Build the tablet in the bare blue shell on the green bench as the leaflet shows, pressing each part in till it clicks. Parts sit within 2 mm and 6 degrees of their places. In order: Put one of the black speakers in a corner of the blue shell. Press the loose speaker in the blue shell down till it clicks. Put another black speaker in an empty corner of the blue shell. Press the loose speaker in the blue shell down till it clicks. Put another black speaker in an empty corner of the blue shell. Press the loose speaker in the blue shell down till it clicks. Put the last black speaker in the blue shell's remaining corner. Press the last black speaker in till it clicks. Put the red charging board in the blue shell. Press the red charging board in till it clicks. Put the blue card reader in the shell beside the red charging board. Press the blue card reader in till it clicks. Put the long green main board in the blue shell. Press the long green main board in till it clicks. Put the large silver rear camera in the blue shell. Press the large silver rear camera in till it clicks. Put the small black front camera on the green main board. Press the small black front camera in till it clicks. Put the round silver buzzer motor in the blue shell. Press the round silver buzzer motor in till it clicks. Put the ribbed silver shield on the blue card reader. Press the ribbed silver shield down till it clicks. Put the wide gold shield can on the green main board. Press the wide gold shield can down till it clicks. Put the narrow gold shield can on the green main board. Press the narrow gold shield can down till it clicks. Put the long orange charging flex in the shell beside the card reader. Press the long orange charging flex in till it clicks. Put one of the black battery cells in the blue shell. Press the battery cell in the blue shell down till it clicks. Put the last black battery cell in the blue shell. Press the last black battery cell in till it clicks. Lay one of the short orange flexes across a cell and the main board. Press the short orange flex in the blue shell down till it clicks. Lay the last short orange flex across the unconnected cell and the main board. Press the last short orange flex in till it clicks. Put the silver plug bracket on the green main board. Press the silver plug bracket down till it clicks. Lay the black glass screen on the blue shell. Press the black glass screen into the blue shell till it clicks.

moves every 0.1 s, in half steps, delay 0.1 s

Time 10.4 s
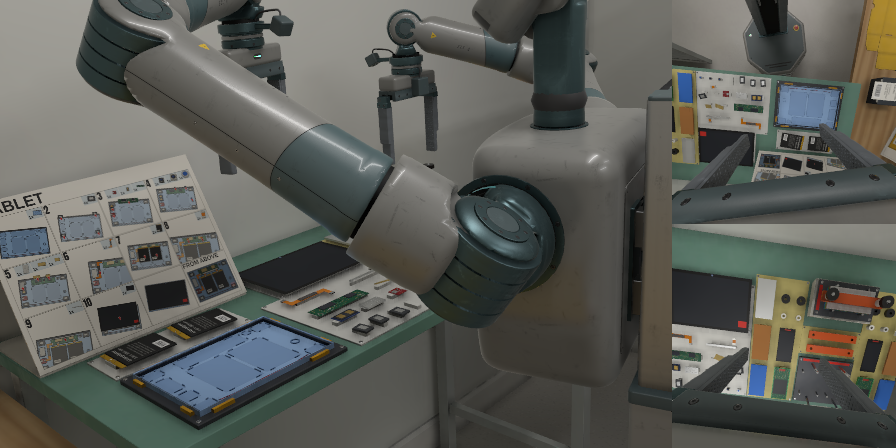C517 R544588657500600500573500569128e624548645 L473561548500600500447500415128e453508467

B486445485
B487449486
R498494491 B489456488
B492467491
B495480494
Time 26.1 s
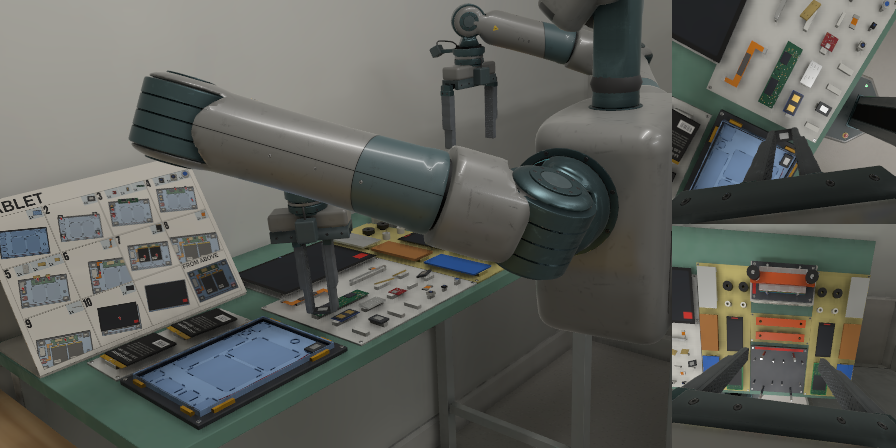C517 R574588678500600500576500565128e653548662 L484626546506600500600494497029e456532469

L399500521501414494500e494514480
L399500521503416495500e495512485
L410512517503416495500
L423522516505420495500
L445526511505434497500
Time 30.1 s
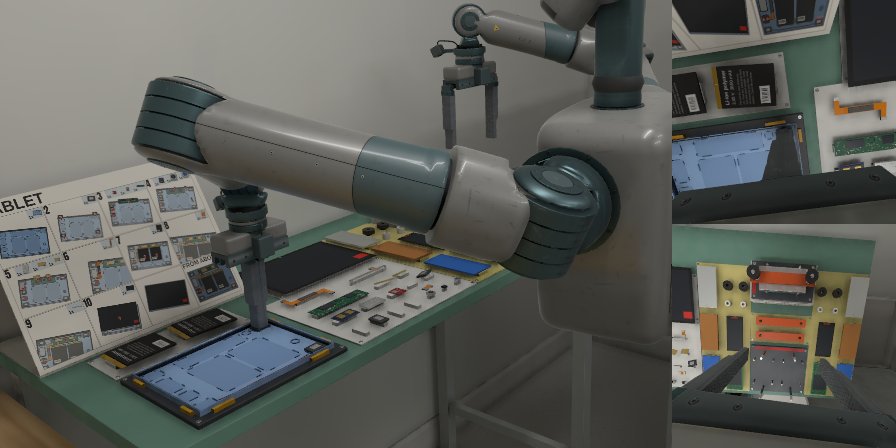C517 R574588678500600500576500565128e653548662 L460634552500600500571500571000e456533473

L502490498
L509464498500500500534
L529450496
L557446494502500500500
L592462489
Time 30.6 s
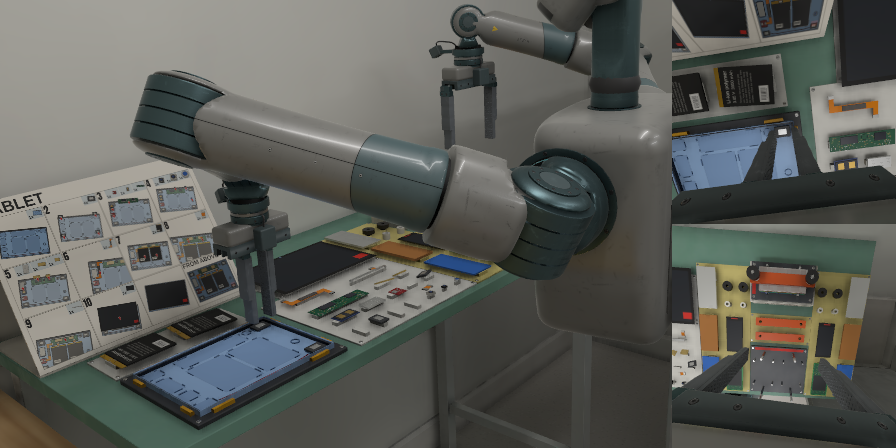C517 R574588679500600500576500565128e653548662 L464629552500600500571500571034e457530472

L619480489e516464520
L636492488e519464535
L644498488e523464546
L646500486e525468555
L644500486e528470561
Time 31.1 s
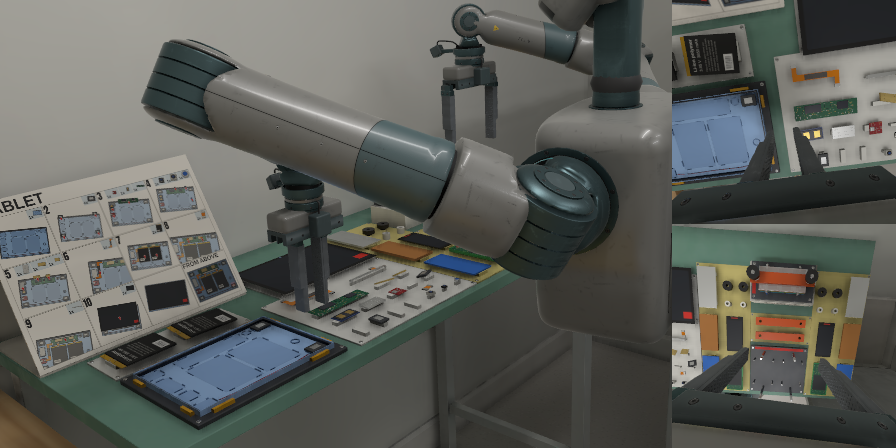C517 R574588679500600500576500565128e653548662 L493626550499600500571500571034e461522479

L632500485e527474563
L613500488e528478561
L584508489
L557514494
L532514495
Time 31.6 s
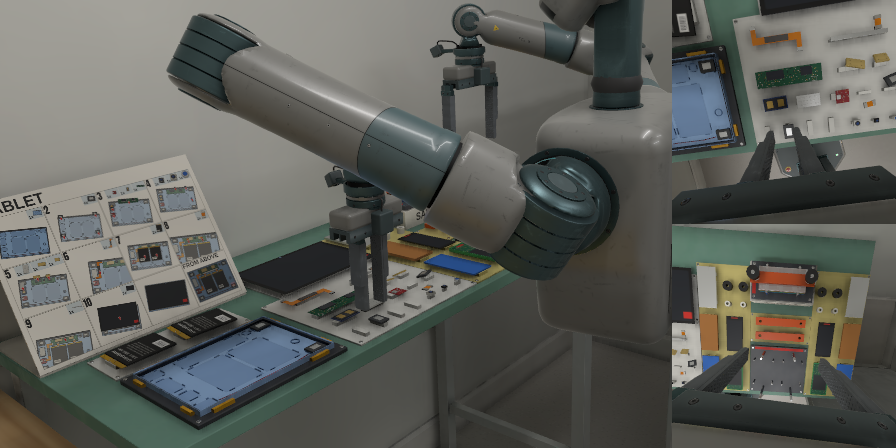C517 R574588679500600500576500565128e653548662 L511627549499600500571500571034e466517490

hold
hold
hold
hold
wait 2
L495512503
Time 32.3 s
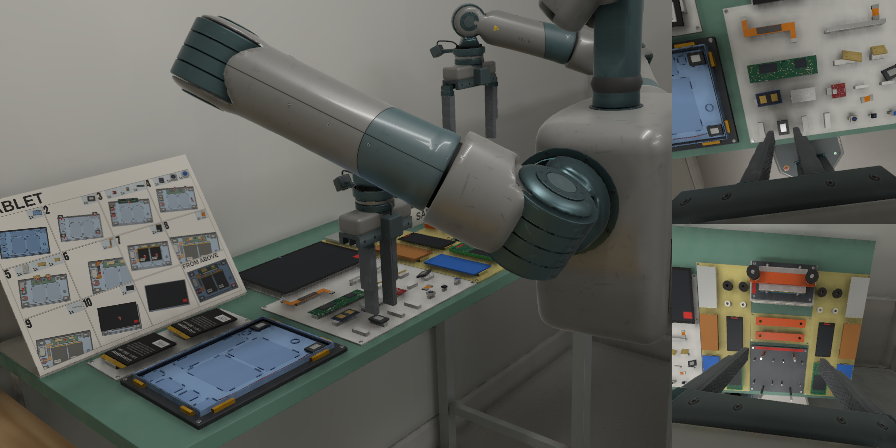C517 R574588678500600500576500565128e653548662 L513629548500600500571500571034e467518491

L490524506
L490528506
L495524503
L498518500
L500512498
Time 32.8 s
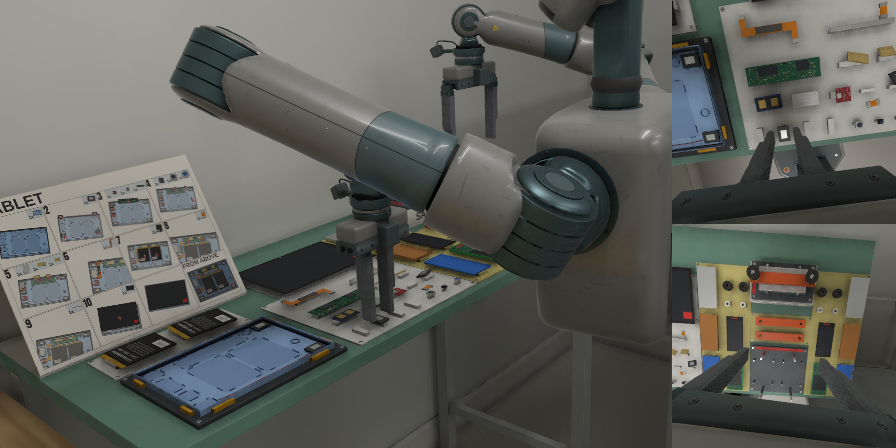C517 R574588679500600500576500565128e653548662 L511633550500600500571500571034e465521493

hold
hold
hold
L501498496500500500476
hold
hold
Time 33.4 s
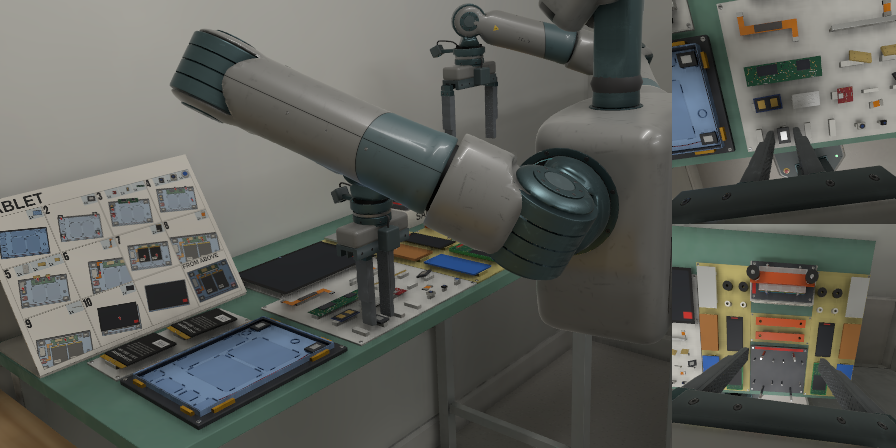C517 R574588678500600500576500565128e653548662 L511634550500600500571500571021e465522494

hold
hold
L500500498
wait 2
L499480496
L495462493500502500500
L482454480502514498500
L463458461503530497500
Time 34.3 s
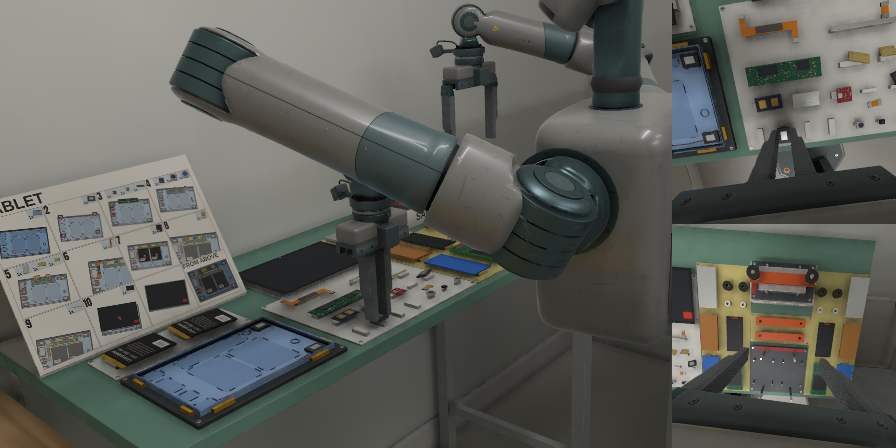C517 R574588679500600500576500565128e653548662 L511631549500600500571500570021e465520490

L436470437503548497500e468510383
L413484418503560495500e462528355
L400494405503566495500e463540339
L395498398501568494500e470550334
L394500395501570494500e482554338
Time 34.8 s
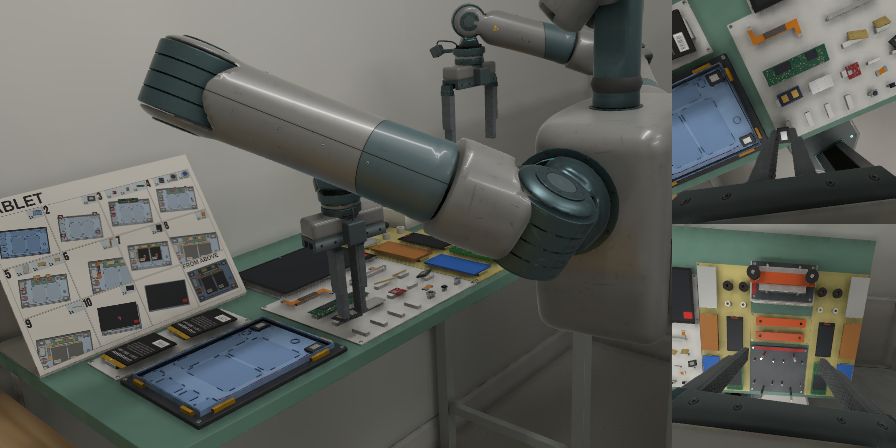C517 R574588678500600500576500565128e653548662 L496626536504600502591496541021e458525461

L393500397501570494500e494554349
L393500397501572494500
L393500397499572496500
L394500395499572496500
L393500397497570495500e516542405
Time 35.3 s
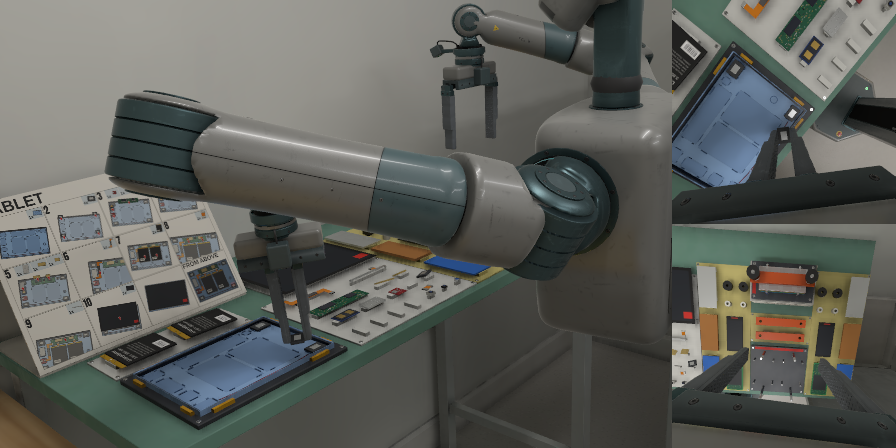C517 R574588678500600500576500565128e653548662 L475627516509600500599491493021e459536432

L393500397497570495500e518538418
L395500400495570495500e516530436
L405508408495570495500e512526453
L419518421495566497500
L439526442497556497500
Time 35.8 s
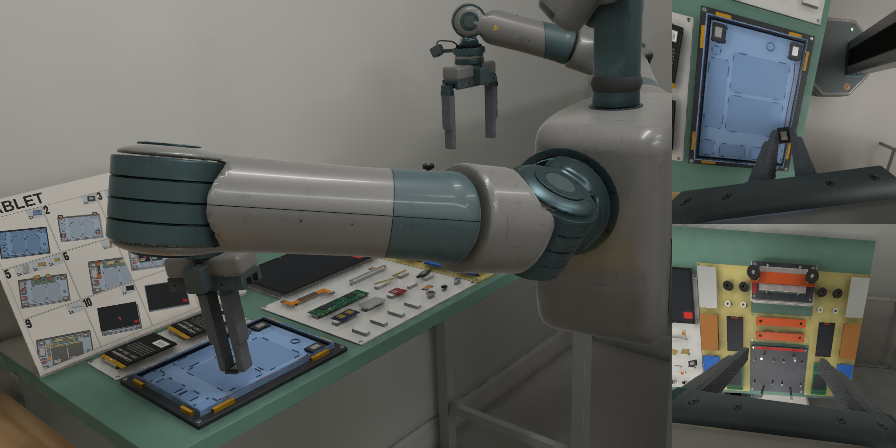C517 R574588678500600500576500565128e653548662 L452628494512599493582486444021e462543418

L459526463496542499500
L478518479
L490508490
hold
L500500498500502500500
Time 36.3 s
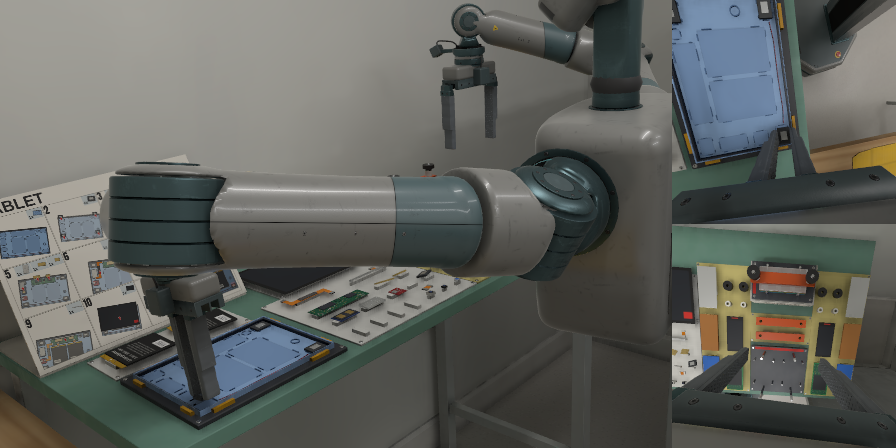C517 R574588678500600500576500565128e653548662 L447631489511599489570485430021e462546417

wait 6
L502498500
hold
hold
L500506498
L500512498
L500514498
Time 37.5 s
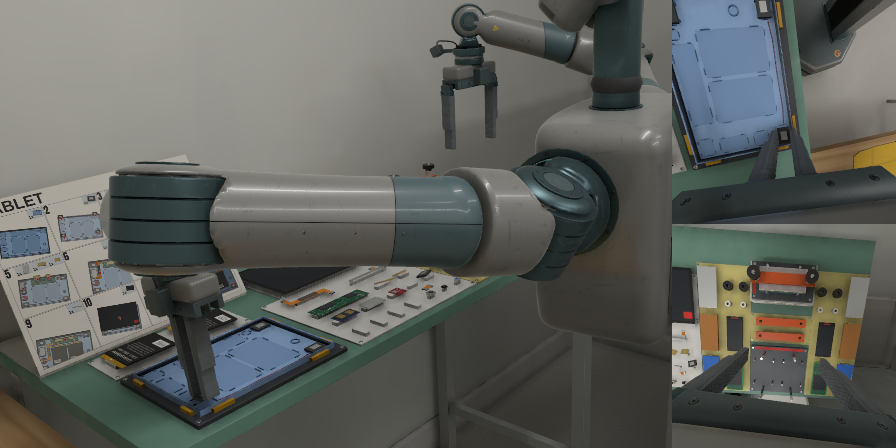C517 R574588678500600500576500565128e653548662 L447632490511599489570484430021e462546417

L500510498
hold
L500500498500500500510
L502500498500500500506
hold
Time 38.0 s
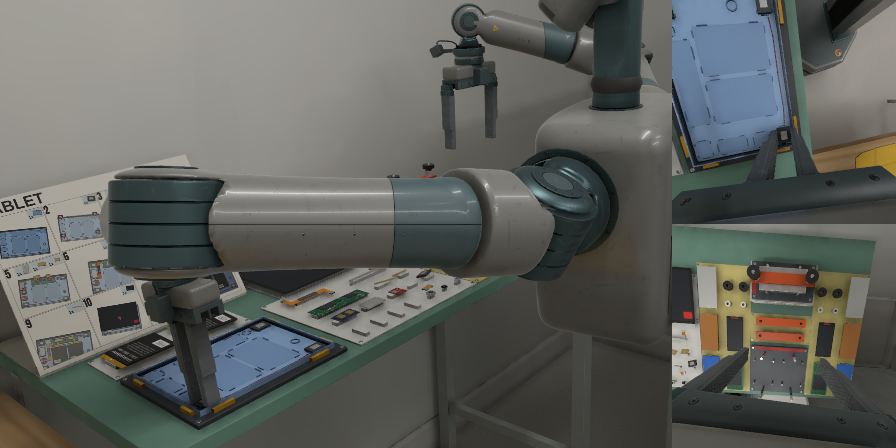C517 R574588678500600500576500565128e653548662 L447634490511599489570484430031e461546417

hold
hold
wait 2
L500492500509500508500
L500486500517500516500
L500486498520500521500
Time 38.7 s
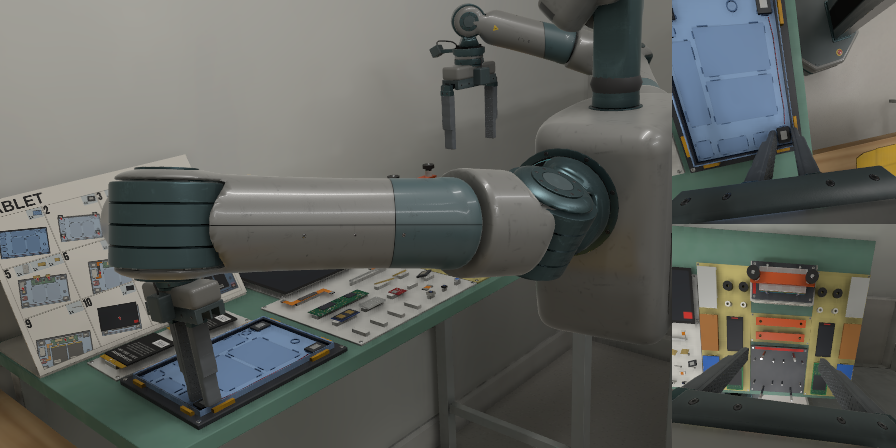C517 R574588678500600500576500565128e653548662 L447633490508599492570489430027e463547415

L502488498519500518500
hold
hold
hold
L500498498500500500473
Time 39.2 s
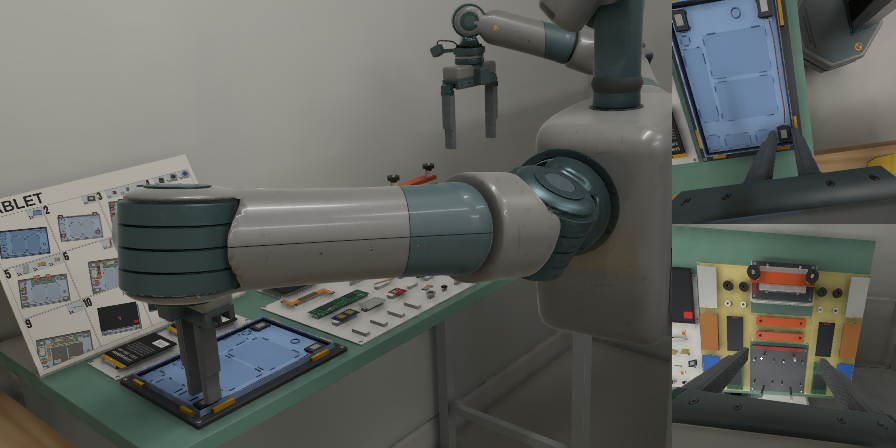C517 R574588678500600500576500565128e653548662 L447632490500600500571500429027e466549408

hold
hold
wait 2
L500506498
L500514498
L502524498
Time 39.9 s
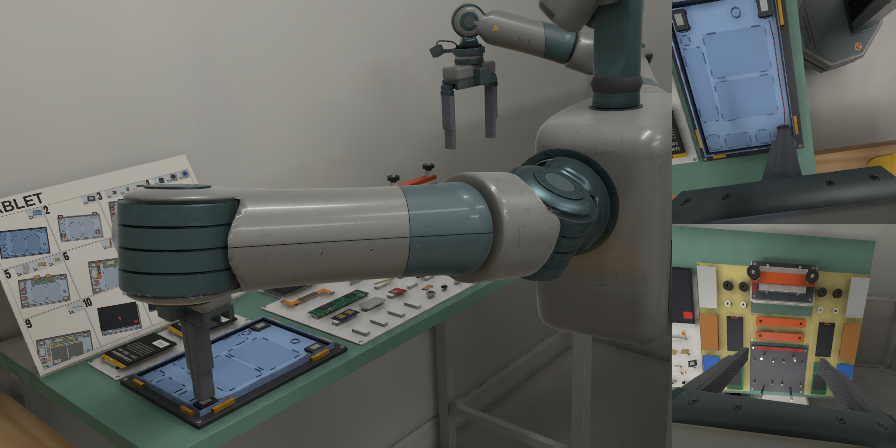C517 R574588678500600500576500565128e653548662 L447632490500600500571500429000e466549408

L502528498
L502522498
hold
hold
hold
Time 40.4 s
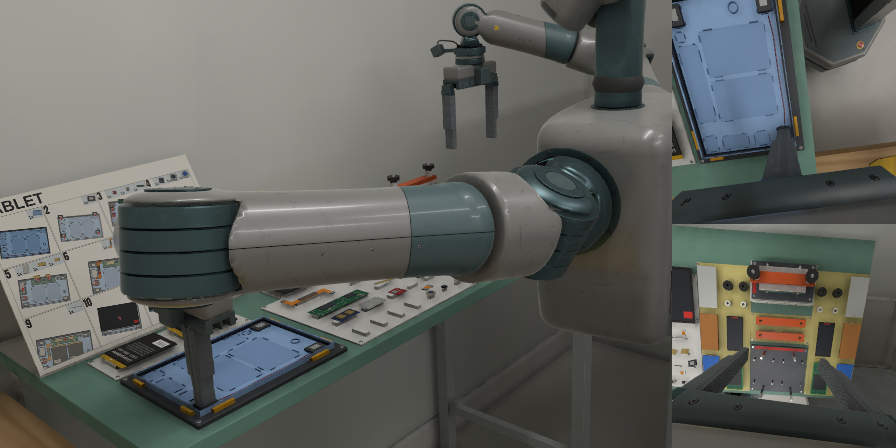C517 R574588678500600500576500565128e652548662 L447634490499600500571500429000e465550408

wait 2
L502492500
L505466503500498500540
L512454513500490500540
L524450523500478502538
L541464539497468503500
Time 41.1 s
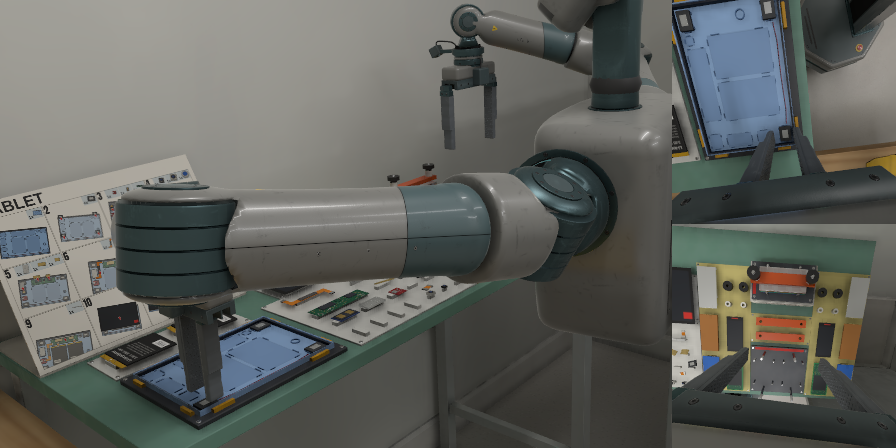C517 R574588678500600500576500565128e653548662 L448629492500600500574500433042e465548409

L553478558495460505500
L567490580493456505500e464454599
L582496595493454503500e461452625
L590498605493452503500e463448643
L595498610493452503500e469452655
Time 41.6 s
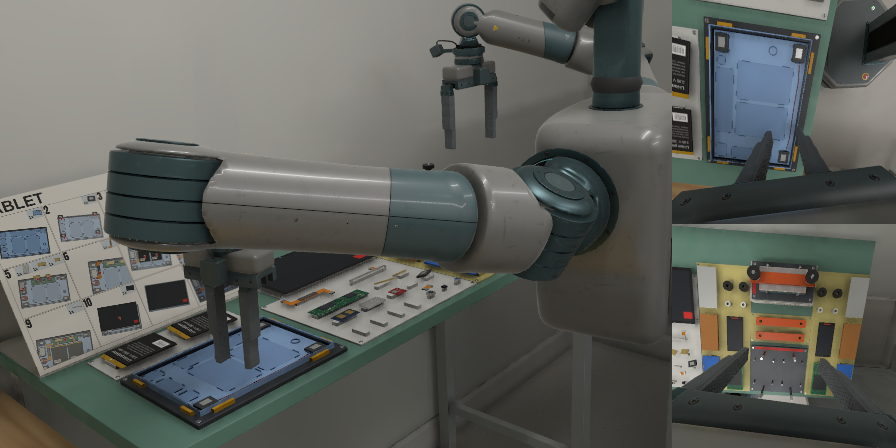C517 R574588678500600500576500565128e653548662 L461627508497600494590500457042e459539428

L595498610493452503500e477458665
L597498611494452501500e487462667
L597500611494452501500e496468669
L597500611494452501500e505474667
L597500611494452501500e515480667
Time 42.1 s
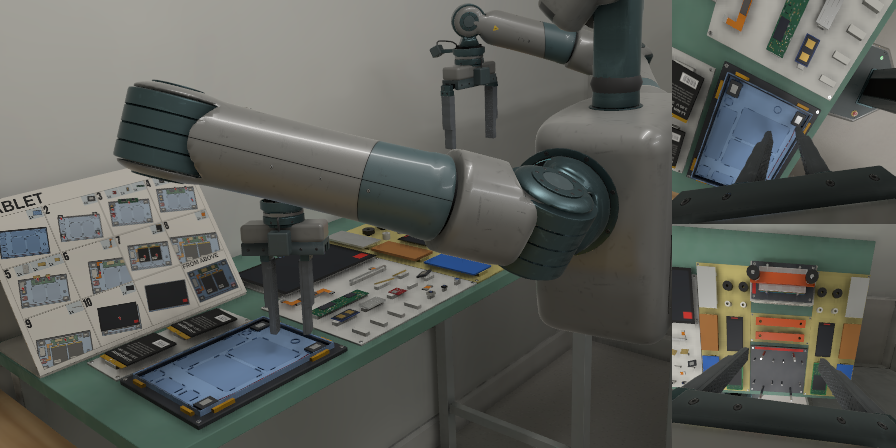C517 R574588678500600500576500565128e653548662 L480627530499599488599500490042e456531462

L595498610494452499500e525484661
L595498610494452499500
L595498610494454499500
L595498610494454499500
L595500610495454497500
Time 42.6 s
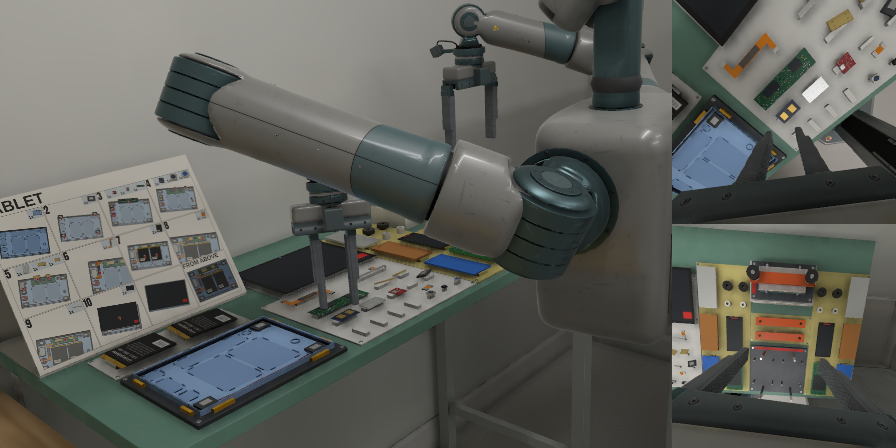C517 R574588679500600500576500565128e653548662 L499626553504598483597500523042e462528493

L595500610495452497500e554506628
L597500611495452497500e559508623
L595498610495452497500e565510618
L595498610495452495500e564516610
L591498608495454495500
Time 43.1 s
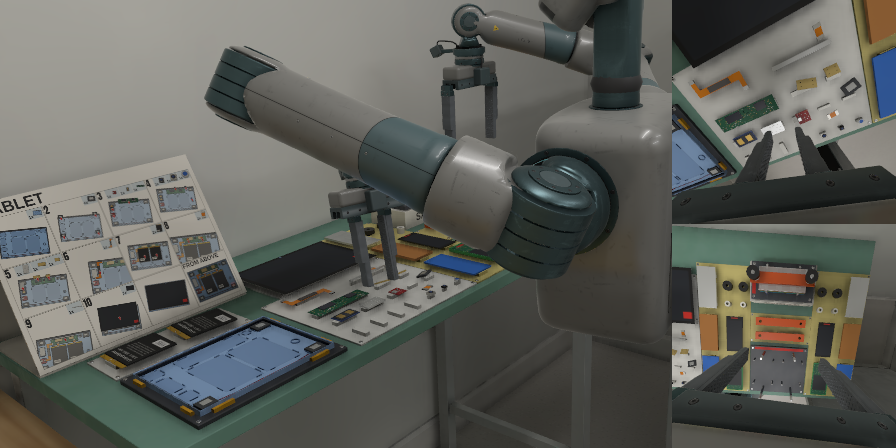C517 R574588679500600500576500565128e653548662 L518626576512597480584501554042e474529518

L588498605497454495500
L582498595497454495500
L572500583497452493500
L557506566497452493500
L546512551497456493500
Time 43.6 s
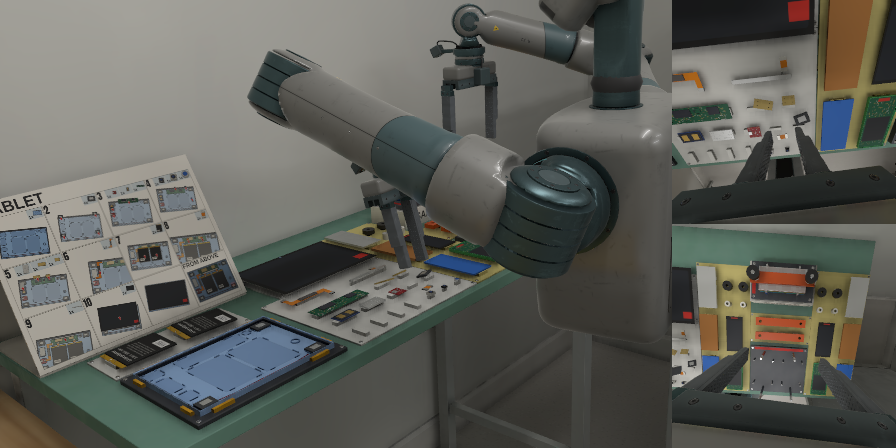C517 R574588679500600500576500565128e653548662 L533627595522596482563500578042e485533534

L533516536497464495500
L522516523499474496500
L512510511500484498500
hold
hold
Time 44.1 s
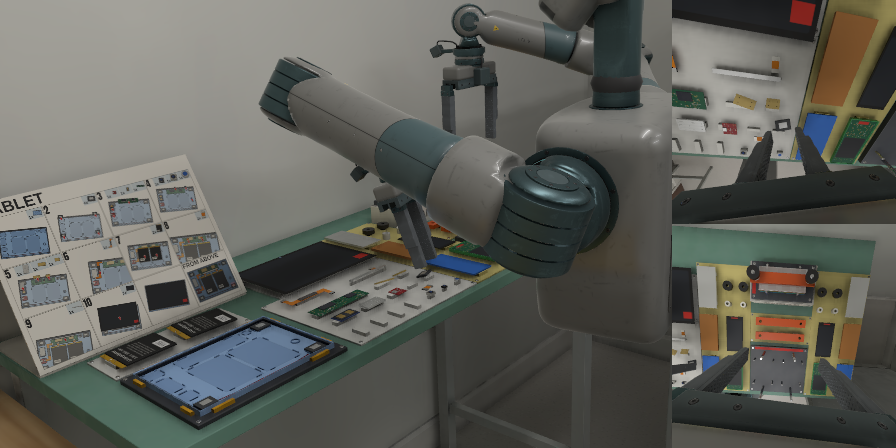C517 R574588679500600500576500565128e653548662 L538630601527595485548500588042e487536537

L500498498
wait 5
L501498496
hold
hold
L499498496
hold
hold
hold
